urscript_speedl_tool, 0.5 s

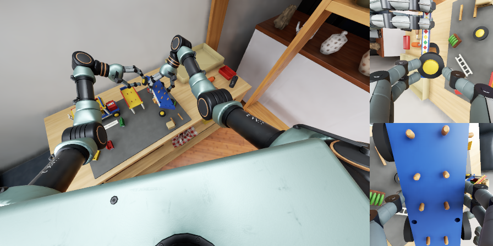R -135 511 465, -51 78 -35, -75 -61 -25, 81, tips 0 -46 145, 12 52 146, -12 52 146. L -241 481 508, 74 62 27, -51 78 -37, 32, tips 0 25 145, 12 -24 147, -12 -24 147. Base. Camera 1511, 0 89 46, 100 0 0

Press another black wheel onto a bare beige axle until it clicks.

speedl(in_tool([0.000, 0.000, 0.000, 0.00, 0.00, 0.00]), a=5) # right
rq_move(120) # right
set_thumb([0.000, 0.000, 0.000]) # right
set_index([0.000, 0.000, 0.000]) # right
set_middle([0.000, 0.000, 0.000]) # right
speedl(in_tool([-0.001, 0.000, 0.004, -0.01, 0.00, 0.01]), a=5) # left
rq_move(218) # left
set_thumb([0.000, -0.010, -0.003]) # left
set_index([0.000, 0.006, -0.002]) # left
set_middle([0.000, 0.006, -0.002]) # left
set_base([0.000, 0.000, 0.000])
